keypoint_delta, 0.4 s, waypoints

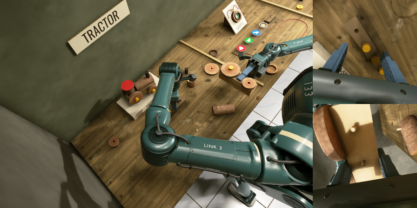R 228 687 458, -75 1 -67, 1 100 0, 47. L -39 753 436, 0 100 0, 1 0 -100, 65. Base. Camera 827, -14 86 49, 99 16 0

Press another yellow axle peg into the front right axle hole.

R500500500500509500500489500 L500506498498501536498501466 B500500500
